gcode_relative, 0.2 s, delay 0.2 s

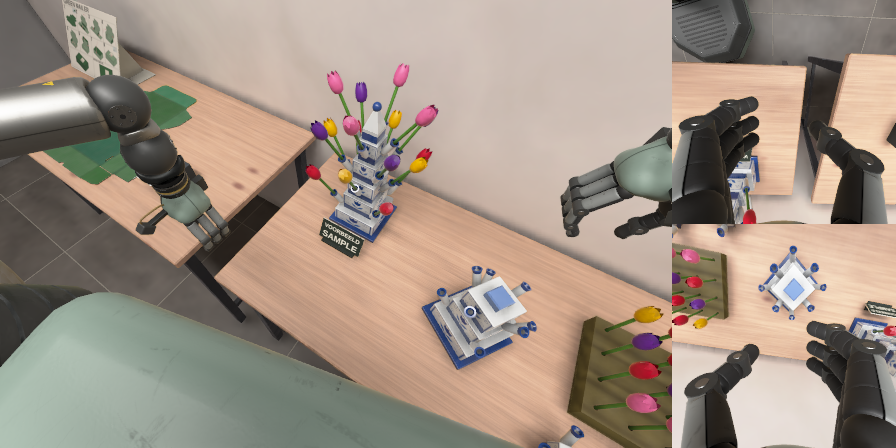R 491 -269 463, 0 0 -100, 0 100 0, 52, tips 0 -37 145, 23 33 146, 0 33 146, -23 33 146. L 367 424 276, 0 0 -100, 29 96 1, 55, tips 0 38 145, 23 -36 147, 0 -36 147, -23 -36 147. Base. Head 19 55. Camera 122 24 829, 53 18 -82, 33 -95 0

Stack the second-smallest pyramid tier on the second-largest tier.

T1 G91 G1 X-0.6 Y-0.6 Z0.5 A0.0 B0.0 C0.0 S55.9
T2 G91 G1 X0.0 Y0.0 Z0.0 A0.0 B0.0 C0.0 S56.2
